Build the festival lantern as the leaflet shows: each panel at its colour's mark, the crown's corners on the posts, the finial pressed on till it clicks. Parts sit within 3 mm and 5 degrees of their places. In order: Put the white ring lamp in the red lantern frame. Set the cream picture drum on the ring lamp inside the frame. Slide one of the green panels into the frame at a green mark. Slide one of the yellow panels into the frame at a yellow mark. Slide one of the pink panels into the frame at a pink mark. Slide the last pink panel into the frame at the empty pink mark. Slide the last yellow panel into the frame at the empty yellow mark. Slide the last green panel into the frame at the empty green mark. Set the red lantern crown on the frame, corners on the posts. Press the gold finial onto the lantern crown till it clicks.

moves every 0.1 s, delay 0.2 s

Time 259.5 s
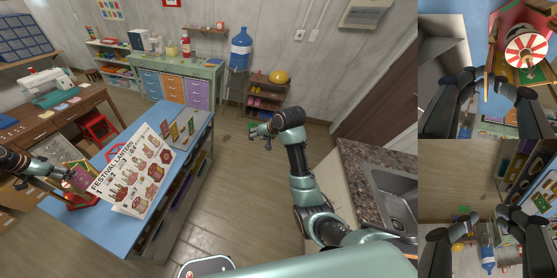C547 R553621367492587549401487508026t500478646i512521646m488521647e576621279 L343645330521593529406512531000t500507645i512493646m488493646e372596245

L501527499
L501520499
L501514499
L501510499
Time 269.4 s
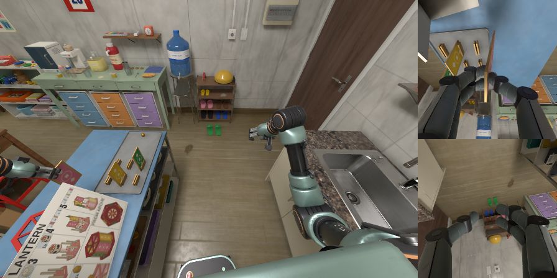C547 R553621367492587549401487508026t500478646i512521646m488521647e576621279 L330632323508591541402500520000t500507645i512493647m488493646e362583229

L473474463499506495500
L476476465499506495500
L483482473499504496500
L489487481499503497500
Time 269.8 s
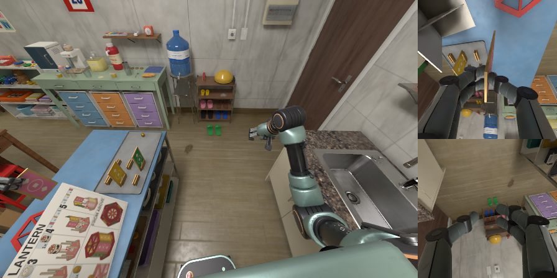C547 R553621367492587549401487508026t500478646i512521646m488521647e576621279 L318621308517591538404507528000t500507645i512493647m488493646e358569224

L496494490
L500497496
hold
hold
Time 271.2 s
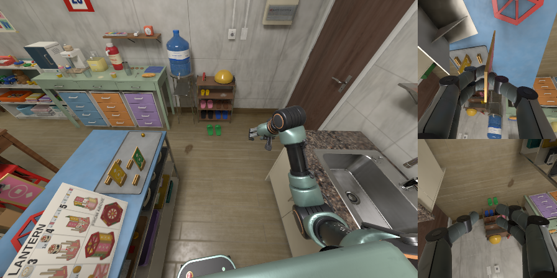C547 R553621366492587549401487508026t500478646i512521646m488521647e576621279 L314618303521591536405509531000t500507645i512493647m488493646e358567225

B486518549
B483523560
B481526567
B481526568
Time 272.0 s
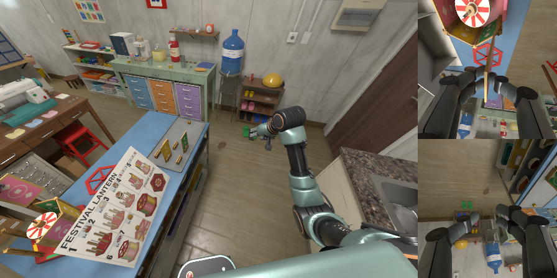C547 R554621367493587549401487508026t500478646i512521646m488521647e578621280 L315618303521591537405510531000t500507645i512493647m488493646e359567225

hold
hold
hold
hold
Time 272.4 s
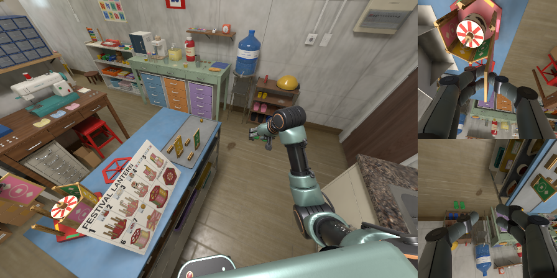C547 R554621367493587549401487508026t500478646i512521646m488521647e577621280 L315618304521591537405510531000t500507645i512493647m488493646e358568225

hold
hold
Lt500472482i500526485m500524486
hold
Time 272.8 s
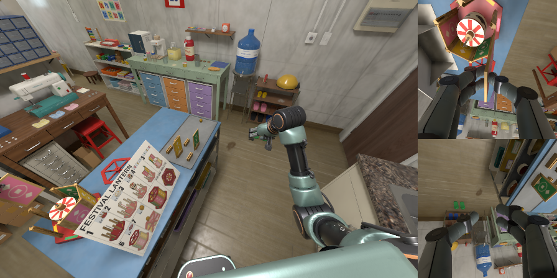C547 R553621367492587549401487508026t500478646i512521646m488521647e576621279 L314618303521591537405509531000t500507645i512493647m488493646e358568224

hold
hold
L503503500500501499500
L504506503499502498500
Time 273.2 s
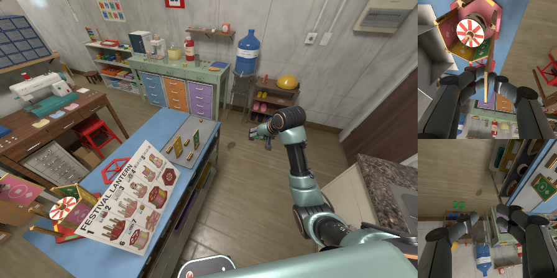C547 R553621367492587549401487508026t500478646i512521646m488521647e576621279 L314618303521591536405509531000t500508645i512493647m488493646e358568224

L505505503
hold
hold
hold
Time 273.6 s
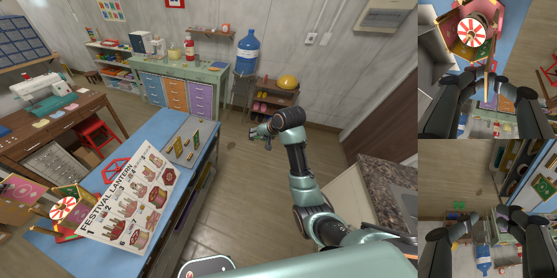C547 R553621367492587549401487508026t500478646i512521646m488521647e576621279 L315620304523591535406512532000t500508645i512493647m488493646e359572228

L502498498
hold
L501500499
L501501499
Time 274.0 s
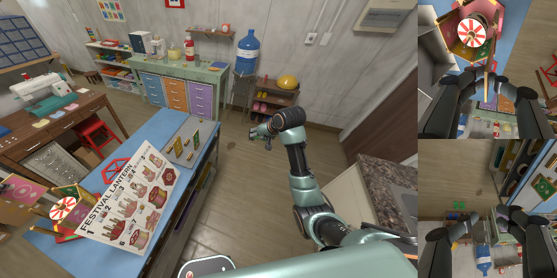C547 R553621367492587549401487508026t500478646i512521646m488521647e576621279 L315620304523591535406511532000t500508645i512493647m488493646e359572228

L501503498500500499500
L501504498
L501503497
L501501496
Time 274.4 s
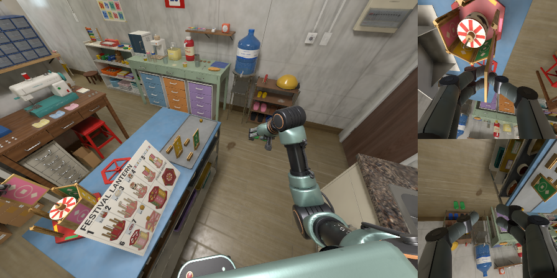C547 R553621367492587549401487508026t500478646i512521646m488521647e576621279 L315622304524590535406513532000t500508645i512493647m488493646e359573229

L501500496
hold
L502501499
L502503500
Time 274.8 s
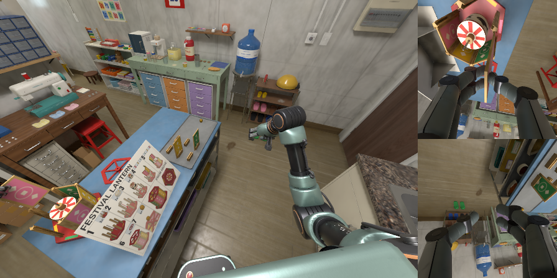C547 R553621367492587549401487508026t500478646i512521646m488521647e576621279 L315623303524590535406512532000t500508645i512493647m488493646e359573228

L503506502499500501500
L503507503497500502500
L504509505496500502500
L504510505495500501500
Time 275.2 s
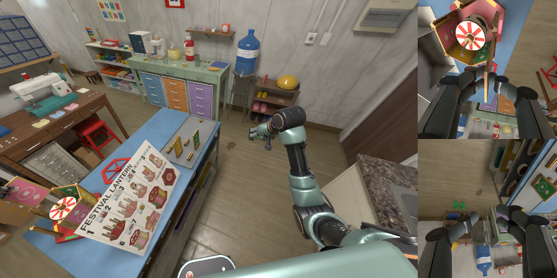C547 R553621367492587549401487508026t500478646i512521646m488521647e576621279 L315625304523591533406512532000t500508645i512493647m488493646e360576230

L503509504496500501500
hold
hold
hold
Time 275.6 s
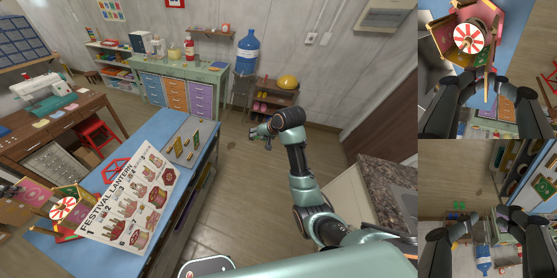C547 R553621367492587549401487508026t500478646i512521646m488521647e576621279 L316629306522593528406512532000t500508645i512493647m488493646e362579235

hold
hold
L502508499
L502518500
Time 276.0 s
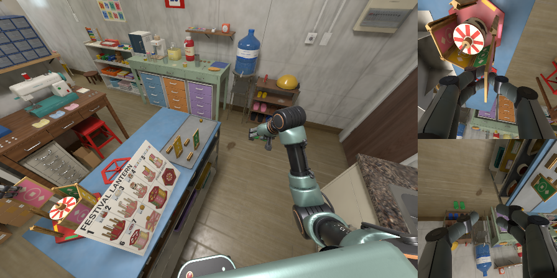C547 R553621367492587549401487508026t500478646i512521646m488521647e576621279 L316629306522593529406512532000t500508645i512493647m488493646e362579236

L502526500
L501529500
L501531499
L502531499
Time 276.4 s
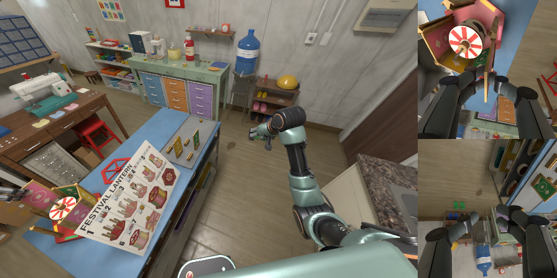C547 R553621367492587549401487508026t500478646i512521646m488521647e576621279 L316640306522593529406512532000t500508645i512493647m488493646e364583238

L502531499
L501529499
L501523499
L502517499
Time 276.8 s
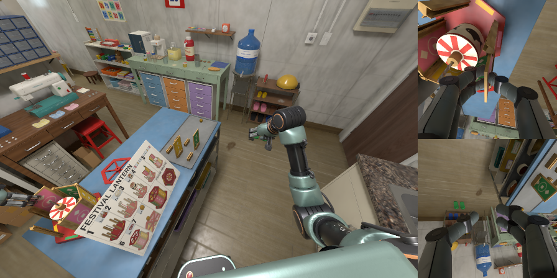C547 R553621367492587549401487508026t500478646i512521646m488521647e576621279 L316655306522593529406513532000t500508645i512493647m488493646e366587243

L501512499499500501500
L501509499t500478488i500520490m500519490
L501503499t500492497i500507497m500507497
L502500499t500501500i500499500m500499500
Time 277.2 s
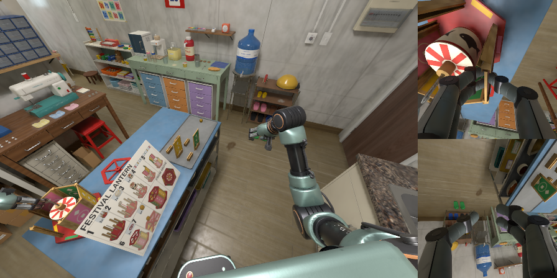C547 R553621367492587549401487508026t500478646i512521646m488521647e576621279 L316660306522594528406512532000t500508645i512493647m488493646e368588247

Lt500502500i500498500m500498500
Lt500503500i500497500m500497500
Lt500504500i500496500m500496500
Lt500508500i500492500m500493500
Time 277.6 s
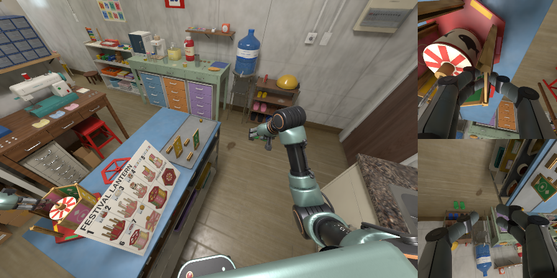C547 R553621367492587549401487508026t500478646i512521646m488521647e576621279 L316660307522594528406512532004t500511645i512490647m488490647e368588247

Lt500506500i500494499
hold
hold
Li500499500
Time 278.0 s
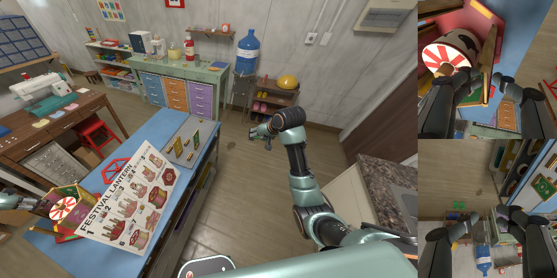C547 R553621367492587549401487508026t500478646i512521646m488521647e576621279 L316660306522594528406512532017t500517645i512484646m488483647e368588247

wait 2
L502491499t500505500i500495500m500496500
L502483499
L501477498
L501475498m500498500
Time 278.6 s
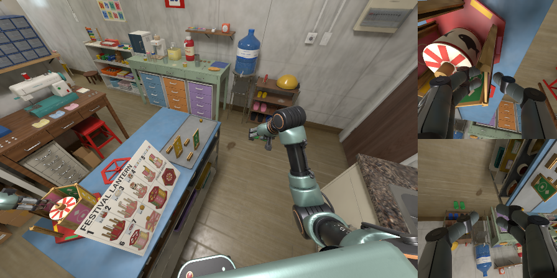C547 R553621367492587549401487508026t500478646i512521646m488521647e576621279 L316657307521594528406512532023t500521645i512481646m488481647e367588245

L502479499
L502484499
L502491499
hold
